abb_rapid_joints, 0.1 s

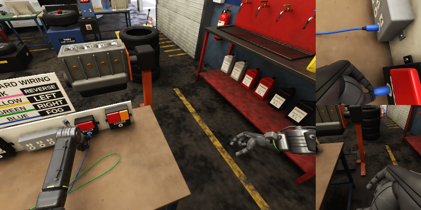R joints -36 117 -13 111 30 12 119, 415 -339 182, -10 64 -77, 96 -13 -24, 26, tips 12 13 105, 12 66 105, 5 37 62, -8 34 55, -18 33 50. L joints 22 13 2 75 9 -74 133, 603 321 51, 73 -34 -60, 33 -59 74, 0, tips 10 -34 104, 13 -48 106, 6 -37 54, -9 -36 48, -19 -35 43. Torso joints 800. Base. Head -5 43. Camera 133 -8 697, 73 -6 -68, -8 -100 0
T_ROB_R: MoveAbsJ [-36.0,116.7,-13.4,111.4,29.8,12.2,119.1], vmax, fine, tool0;
T_ROB_R: g_MoveTo 25.7;
T_ROB_R: Set_thumb [12.1,12.8,104.5];
T_ROB_R: Set_index [12.5,65.6,105.1];
T_ROB_R: Set_middle [5.2,36.5,62.2];
T_ROB_R: Set_ring [-8.5,33.8,55.5];
T_ROB_R: Set_little [-18.0,32.7,50.2];
T_ROB_L: MoveAbsJ [22.0,13.5,1.6,74.6,8.8,-74.2,133.3], vmax, fine, tool0;
T_ROB_L: g_MoveTo 0.0;
T_ROB_L: Set_thumb [9.7,-33.7,103.9];
T_ROB_L: Set_index [13.2,-48.0,106.1];
T_ROB_L: Set_middle [5.6,-37.2,53.9];
T_ROB_L: Set_ring [-8.7,-35.7,47.6];
T_ROB_L: Set_little [-18.5,-35.3,43.3];
Set_torso [800.1];
Set_base [0.0,0.0,0.0];
Set_head [-4.6,42.6];

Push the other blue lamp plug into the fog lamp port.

T_ROB_R: MoveAbsJ [-36.5,116.8,-13.0,111.1,29.9,12.3,119.2], vmax, fine, tool0;
T_ROB_R: g_MoveTo 25.8;
T_ROB_R: Set_thumb [12.1,12.6,104.5];
T_ROB_R: Set_index [12.4,65.8,105.1];
T_ROB_R: Set_middle [5.2,36.6,61.5];
T_ROB_R: Set_little [-18.1,32.7,50.2];
T_ROB_L: MoveAbsJ [23.7,13.3,1.3,72.2,8.6,-73.1,133.1], vmax, fine, tool0;
T_ROB_L: g_MoveTo 0.3;
T_ROB_L: Set_thumb [14.3,-47.8,98.6];
T_ROB_L: Set_index [16.5,-30.2,99.0];
T_ROB_L: Set_middle [5.5,-37.1,53.5];
T_ROB_L: Set_ring [-8.6,-35.9,48.0];
T_ROB_L: Set_little [-18.2,-35.3,43.1];
Set_base [0.1,0.0,0.0];
